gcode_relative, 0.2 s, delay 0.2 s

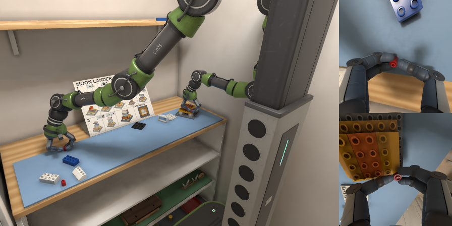R 441 -159 45, -16 -8 -98, -88 -45 17, 6, tips 0 -11 127, 12 12 127, -12 11 129. L 545 568 16, -1 -17 -99, 7 98 -17, 5, tips 0 11 129, 12 -11 130, -12 -11 131. Base. Camera -396 727 626, 69 -58 -44, -63 -77 3

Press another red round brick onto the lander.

T1 G91 G1 X-0.2 Y-1.1 Z7.8 A0.0 B0.0 C0.0 S10.9
T1 M100 (middle) 0.0 1.1 0.0
T2 G91 G1 X0.0 Y0.0 Z0.0 A0.0 B0.0 C0.0 S0.0
